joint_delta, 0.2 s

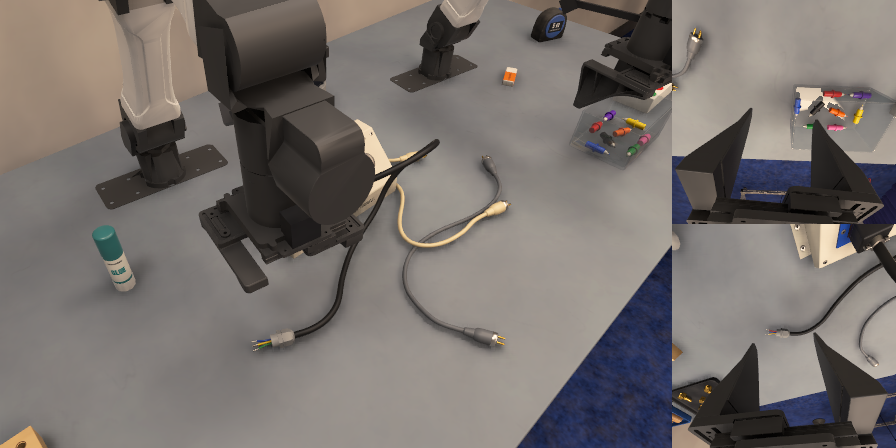R joints 0 22 79 78 90 3, 390 -295 118, 2 0 -100, 5 100 0, 70. L joints 0 26 74 81 89 -1, 399 296 113, -2 -2 -100, 2 100 -2, 75. Camera 727 -456 513, -57 43 -70, 59 81 2

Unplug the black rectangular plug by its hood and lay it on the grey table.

R519421593448500512496
